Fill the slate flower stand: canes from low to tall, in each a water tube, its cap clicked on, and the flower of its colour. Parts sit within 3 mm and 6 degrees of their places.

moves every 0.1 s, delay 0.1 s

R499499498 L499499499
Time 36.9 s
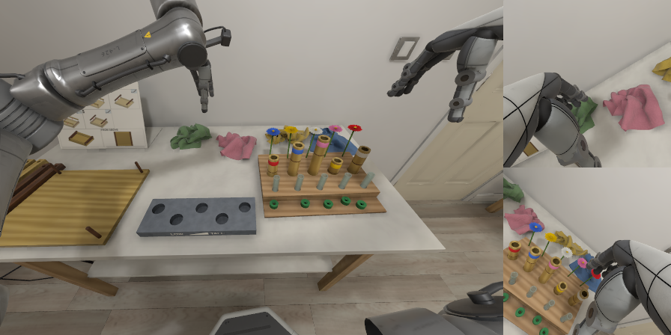C543 R581529332500600500486500599103t509490633i525612635m507613635r489613631e646520262 L466548381500600500514500401104t509510633i525388635m507387635r489387631e396530315 E492543

B499498500
B496493501
L500499498 B491485502
B486478503
B481471503
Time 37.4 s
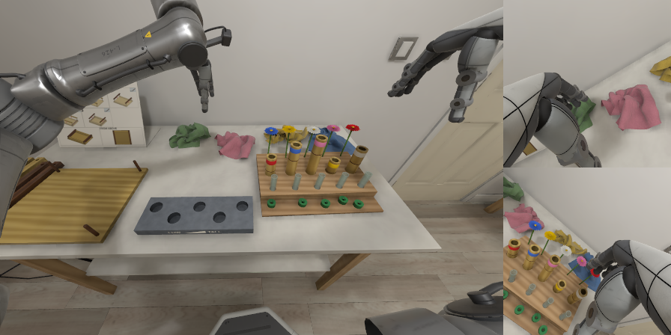C543 R582529332500600500486500599103t509490633i525612635m507613635r489613631e646520262 L466548381500600500514500401104t509510633i525388635m507387635r489387631e396530315 E492543

B477464504
B474457505
B471452506
B467448506
B465444507
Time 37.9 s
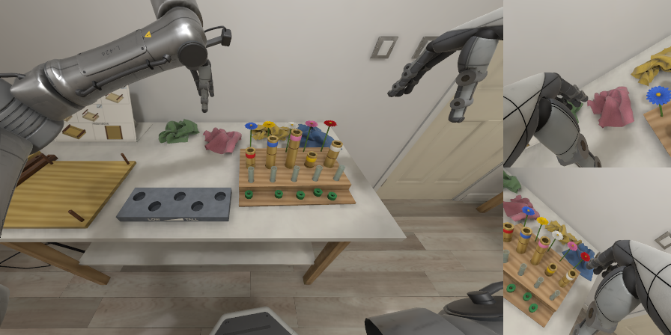C543 R581529332500600500486500599103t509490633i525612635m507613635r489613631e644520263 L466548381500600500514500401104t509510633i525388635m507387635r489387631e394530316 E492543

B463441507
B462438507
B461437508
B462437508
B462439507
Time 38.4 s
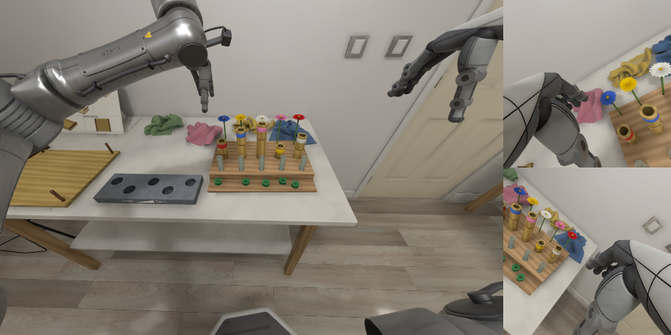C543 R581529332500600500486500599103t509490633i525612635m507613635r489613631e643520264 L466548381500600500514500401104t509510633i525388635m507387635r489387631e393530317 E492543

B463440507
B464443507
B467446506
B469450506
B472456506
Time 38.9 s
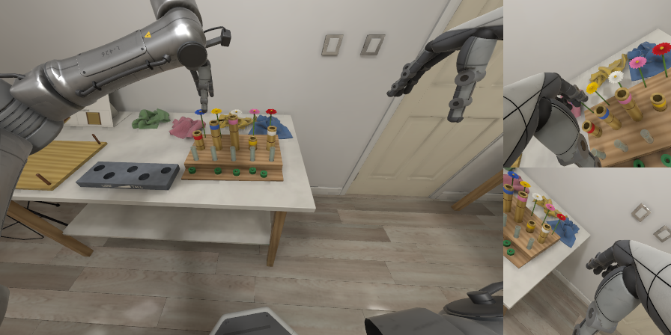C543 R581529332500600500486500599103t509490633i525612635m507613635r489613631e643520264 L465548382500600500514500401104t509510633i525388635m507387635r489387631e393530317 E492543

B476462505
B481468503
B485475503
B489483502
B494490501
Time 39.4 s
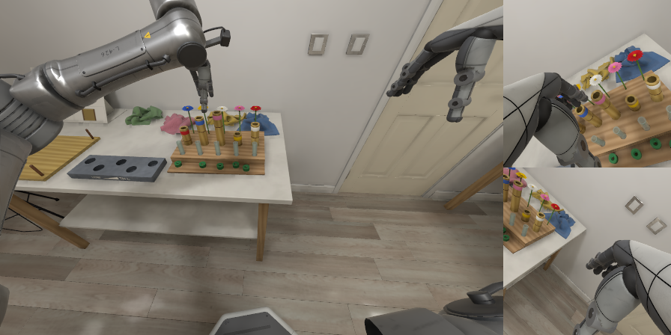C543 R581530332500600500486500599103t509490633i525612635m507613635r489613631e645519262 L465548382500600500514500401104t509510633i525388635m507387635r489387631e395530315 E492543

hold
hold
hold
hold
hold
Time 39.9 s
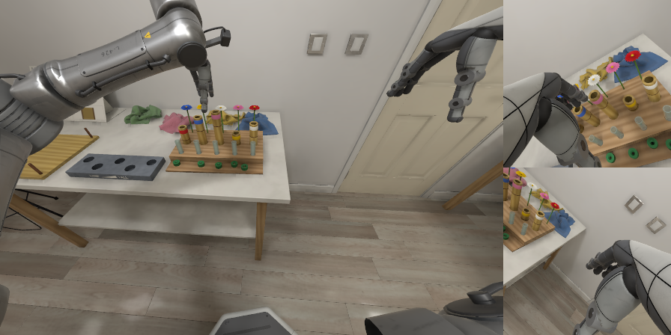C543 R581529332500600500486500599103t509490633i525612635m507613635r489613631e647520262 L466548381500600500514500401104t509510633i525388635m507387635r489387631e397530315 E492543

hold
R499499499
hold
hold
hold
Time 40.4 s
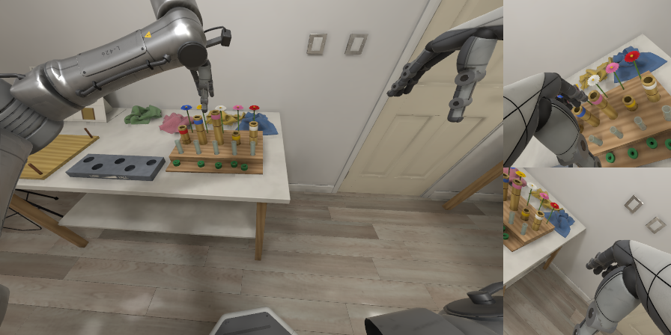C543 R581529332500600500486500599103t509490633i525612635m507613635r489613631e646520262 L466548381500600500514500401104t509510633i525388635m507387635r489387631e396530315 E492543

E501499
E516491
E544476
E576458
E596447
E596447
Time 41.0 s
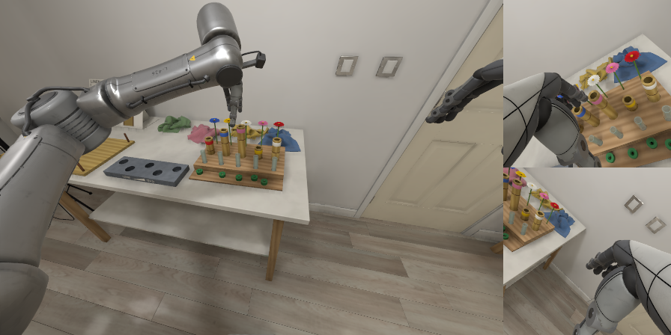C537 R599531314500600500505500600103t509490633i525612635m507613635r489613631e650522233 L495550384500600500495500400104t509510633i525388635m507387635r489387631e414532332 E503537

E574459
hold
hold
hold
hold
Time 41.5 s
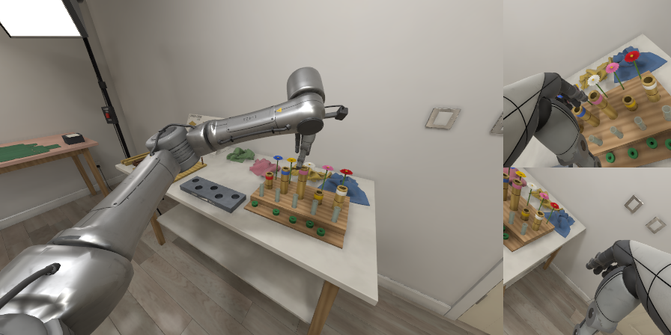C527 R620535278500600500535500594103t509490633i525612635m507613635r489613631e644526185 L542554376500600500465500406104t509510633i525388635m507387635r489387631e450536351 E521527

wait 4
Lr500509501
Lr499540495
Li501500500r500566467
Lr500555446
Lr502526452
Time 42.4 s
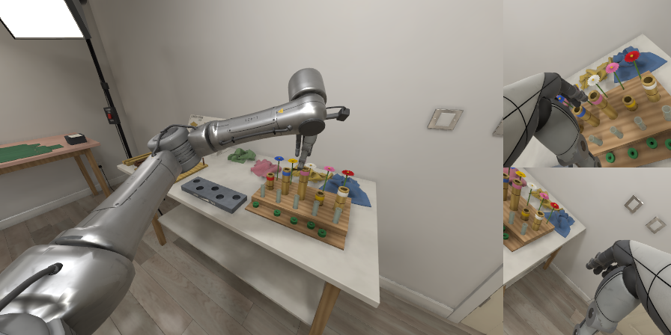C527 R620535277500600500535500594103t509490633i525612635m507613635r489613631e644526185 L543554376500600500465500406104t509510633i525388635m507387635r487431623e450536351 E521527

Lr501503474
Lr501500491
Lr500500496
L500501501t501495501i500504501m500503500r500500498
L503506503t501491501i500508501m500507500
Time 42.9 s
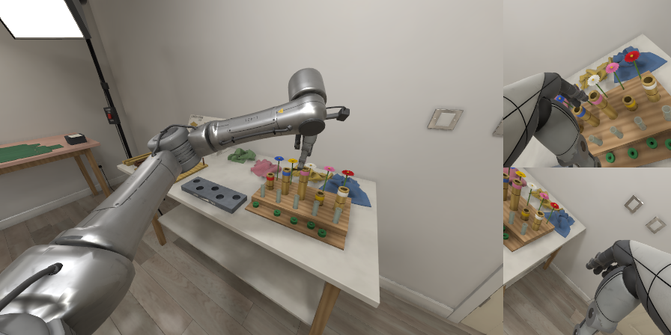C527 R620535277500600500535500594103t509490633i525612635m507613635r489613631e644526185 L543554376500600500465500406104t509510633i526388635m507387635r489457573e450536351 E521527

L509515508t502489500i500510500m500510500
L516525512500499500500t502490500i500510500m500511500
L522534516500498500500t502491500i500509500m500511500
L526538518500497499500t502491500i500510500m500511500
L527540519501497499500t502490500i500510500m500510500
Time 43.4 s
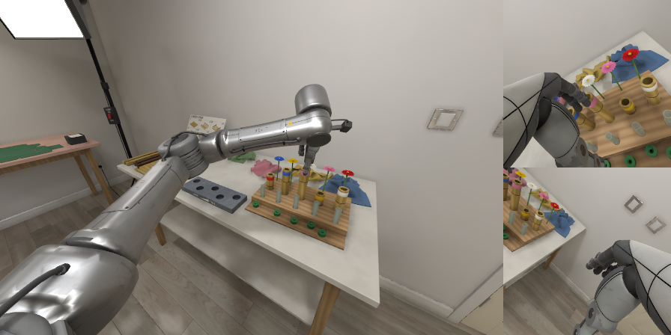C527 R620535277500600500535500594103t509490633i525612635m507613635r489613631e644526185 L551566382499600499466499406074t511494634i526404636m506403635r489457572e459544352 E521527

L528541519501497499500t501491500i500509500m500506500
L529540519501497499500t500489499i500504499m500506499r500500499
L529540520t500501500i500500499m500501500e531518494
L527539521501498499500t500501500i500501500m500503500
L524535521501498499500t500491499i499507500m500505500
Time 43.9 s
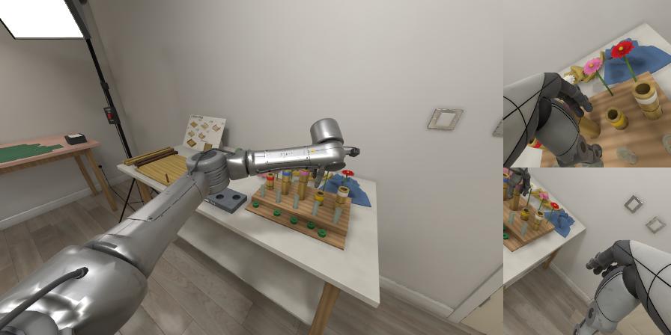C527 R620535277500600500535500594103t509490633i525612635m507613635r489613631e644526185 L565585392499600499470499405053t513482634i526413635m506413635r489457571e471552350 E521527

L518528516t502474495i499514498m500512497r500500497
L511520510502499499500t500498500i500501500m500501500r500500501
L504511505t498510501i501494501m500496501
L500504502r500500502
Li500497500
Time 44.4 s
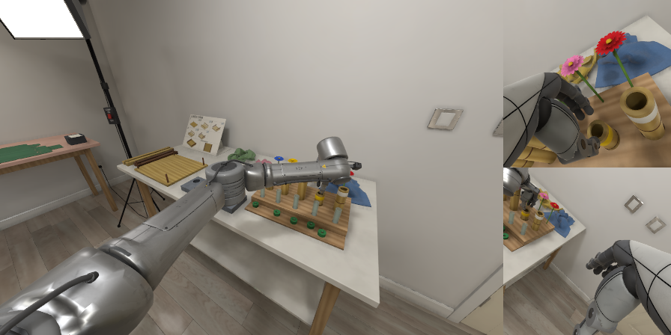C527 R620535277500600500535500594103t509490633i525612635m507613635r489613631e643526185 L573598399499600500472499404043t514476633i525418635m506417635r489457571e481558347 E521527

hold
hold
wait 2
L498498499
L497498498
hold
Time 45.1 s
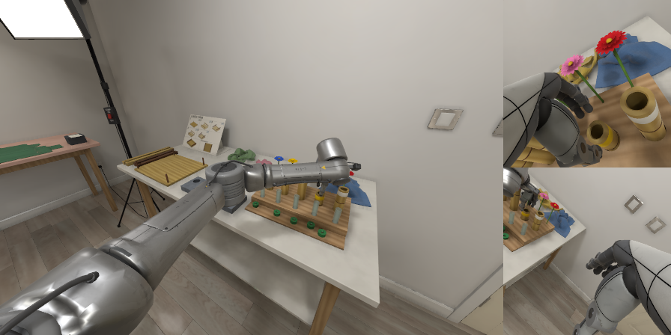C527 R620535277500600500535500594103t509490633i525612635m507613635r489613631e643526185 L573598400500600500473500404052t513483634i525415635m506415635r489457571e481559347 E521527

hold
hold
L500502500t501496500i500503500m500503500
L500507500t501495500i500505500m500505500
L500514500t501495500
L500518500t501496500i500505500m500505500
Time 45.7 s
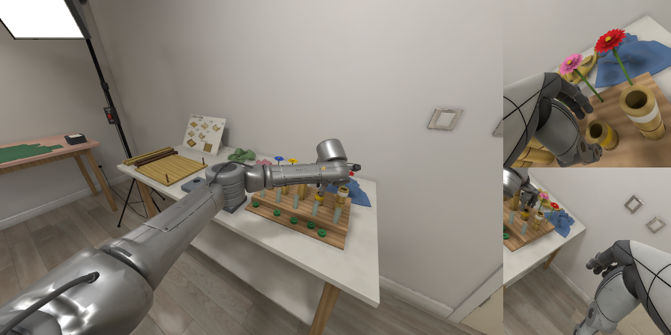C527 R620535277500600500535500594103t509490633i525612635m507613635r489613631e643526185 L574600400500600500473500404046t514480634i525417635m506417635r489457571e481559347 E521527

L500515499i500505500m500505500
L499511499t500497500i500505500m500505500
Li500505500m500505500
Lt500497500i500505500m500505500
Li500505500m500505500
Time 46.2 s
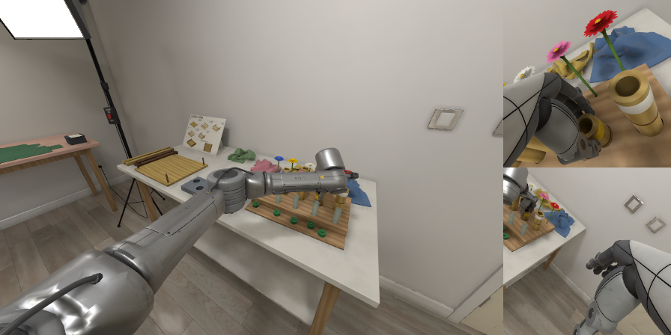C527 R620535277500600500535500594103t509490633i525612635m507613635r489613631e643526185 L574607400500600500473500404034t514475634i525426635m506426635r489457571e481564346 E521527

Lt500501500i500501500m501500500
Lt500493499i500502499m500502499r500500499
Lt501485497i499505498m500505497r500500497
Lt502481496i499508498m500508497r500500497
Lt501483496m500508497r500500497
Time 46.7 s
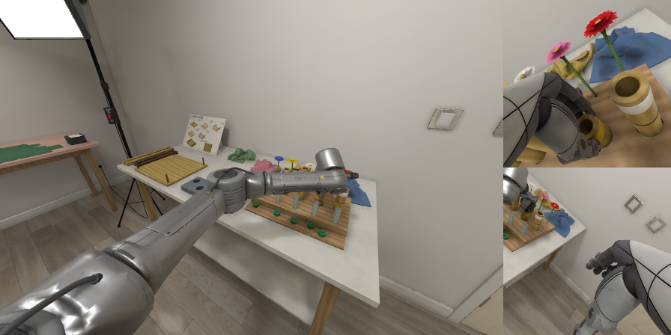C527 R620535277500600500535500594103t509490633i525612635m507613635r489613631e643526185 L574607400500600500473500404031t514474634i526427635m507427635r489457570e481564346 E521527

Lt501482496i499509498m500509497r500500497
Lt501483496r500500497
Lt501483496r500500497
L498493499t501483496r500499497
L498485499t501482496r500499497e501490500
